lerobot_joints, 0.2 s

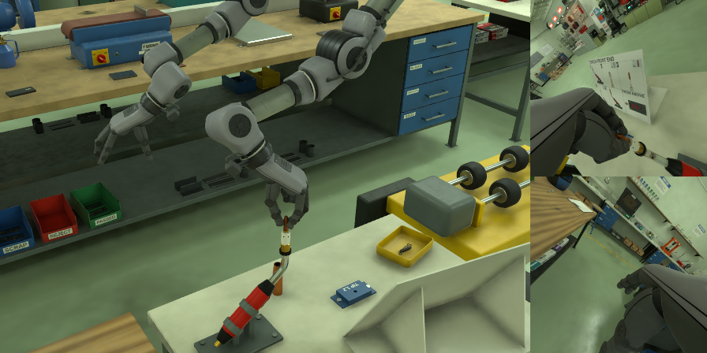R joints 50 -13 22 140 34 -139, 705 -47 1014, 14 -7 -99, 98 -15 15, 96, tips 15 -12 123, 26 105 124, 5 106 125, -16 106 122, -40 102 103. L joints 41 5 36 -20 -107 141, 506 401 1031, 0 0 -100, 82 -57 0, 4, tips 15 -35 125, 21 -55 126, 5 -53 125, -11 -40 66, -27 -38 59. Torso joints 714. Camera 1009 1249 1685, -41 -77 -49, -88 47 0
{"right_j1.pos": 49.8, "right_j2.pos": -12.8, "right_j3.pos": 22.2, "right_j4.pos": 139.7, "right_j5.pos": 34.3, "right_j6.pos": -139.4, "right_grip.pos": 100, "right_thumb_x.pos": 15.0, "right_thumb_y.pos": -12.0, "right_thumb_z.pos": 123.1, "right_index_x.pos": 25.9, "right_index_y.pos": 105.4, "right_index_z.pos": 124.4, "right_middle_x.pos": 5.0, "right_middle_y.pos": 106.3, "right_middle_z.pos": 125.3, "right_ring_x.pos": -16.1, "right_ring_y.pos": 106.2, "right_ring_z.pos": 121.7, "right_little_x.pos": -39.7, "right_little_y.pos": 102.0, "right_little_z.pos": 103.2, "left_j1.pos": 41.1, "left_j2.pos": 4.5, "left_j3.pos": 36.5, "left_j4.pos": -19.5, "left_j5.pos": -106.9, "left_j6.pos": 140.6, "left_grip.pos": 4, "left_thumb_x.pos": 14.7, "left_thumb_y.pos": -34.8, "left_thumb_z.pos": 124.9, "left_index_x.pos": 21.1, "left_index_y.pos": -55.2, "left_index_z.pos": 125.9, "left_middle_x.pos": 5.0, "left_middle_y.pos": -52.9, "left_middle_z.pos": 125.4, "left_ring_x.pos": -11.3, "left_ring_y.pos": -39.9, "left_ring_z.pos": 65.8, "left_little_x.pos": -27.1, "left_little_y.pos": -37.7, "left_little_z.pos": 59.5, "t1.pos": 714.5}

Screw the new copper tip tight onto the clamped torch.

{"right_j1.pos": 49.6, "right_j2.pos": -12.7, "right_j3.pos": 22.6, "right_j4.pos": 139.9, "right_j5.pos": 34.5, "right_j6.pos": -139.6, "right_grip.pos": 100, "right_thumb_x.pos": 15.0, "right_thumb_y.pos": -12.0, "right_thumb_z.pos": 123.1, "right_index_x.pos": 25.9, "right_index_y.pos": 105.4, "right_index_z.pos": 124.4, "right_middle_x.pos": 5.0, "right_middle_y.pos": 106.3, "right_middle_z.pos": 125.3, "right_ring_x.pos": -16.1, "right_ring_y.pos": 106.2, "right_ring_z.pos": 121.8, "right_little_x.pos": -39.7, "right_little_y.pos": 102.0, "right_little_z.pos": 103.2, "left_j1.pos": 40.2, "left_j2.pos": 4.3, "left_j3.pos": 37.9, "left_j4.pos": -20.6, "left_j5.pos": -106.8, "left_j6.pos": 138.8, "left_grip.pos": 0, "left_thumb_x.pos": 15.7, "left_thumb_y.pos": -47.8, "left_thumb_z.pos": 120.9, "left_index_x.pos": 21.1, "left_index_y.pos": -50.2, "left_index_z.pos": 123.9, "left_middle_x.pos": 5.0, "left_middle_y.pos": -49.9, "left_middle_z.pos": 123.4, "left_ring_x.pos": -11.3, "left_ring_y.pos": -39.9, "left_ring_z.pos": 63.8, "left_little_x.pos": -27.1, "left_little_y.pos": -37.7, "left_little_z.pos": 57.5, "t1.pos": 714.4}
